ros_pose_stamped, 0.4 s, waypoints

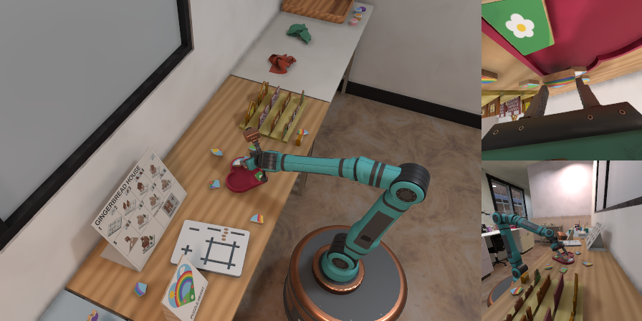R 562 -269 55, 52 -56 -65, 74 68 1, 53. Base. Camera 454 975 1453, 7 -66 -75, -99 -12 1
pose: {position: {x: 0.5625, y: -0.2687, z: 0.0555}, orientation: {x: 0.368, y: 0.831, z: -0.165, w: 0.383}}
gripper: {position: 0.0530}
base: {forward: 0.0000, left: 0.0000, turn_left: 0.000}

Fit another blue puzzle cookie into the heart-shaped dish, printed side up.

pose: {position: {x: 0.5621, y: -0.2687, z: 0.0537}, orientation: {x: 0.370, y: 0.830, z: -0.170, w: 0.381}}
gripper: {position: 0.0520}
